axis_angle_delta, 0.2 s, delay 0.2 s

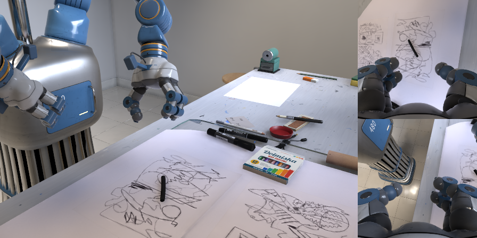R 420 -251 917, -17 60 -78, 98 18 -7, 50, tips 0 -37 108, 15 35 110, -16 35 110. L 591 -90 899, 31 -43 -85, -95 -17 -27, 60, tips 0 42 112, 15 -40 113, -16 -40 114. Camera 1008 -589 1169, -53 75 -40, 82 58 0

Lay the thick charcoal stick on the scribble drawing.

right position: 0.0 0.0 0.0; rotation: -0.49 -0.65 -0.57 0.1; gripper: 5.0; thumb: 0.0 0.0 0.0; index: 0.0 0.0 0.0; middle: 0.0 -0.1 0.0
left position: -1.5 1.4 1.6; rotation: 0.39 0.90 -0.21 0.4; gripper: 6.0; thumb: 0.0 0.0 0.0; index: 0.0 -0.1 0.0; middle: 0.0 -0.1 0.0
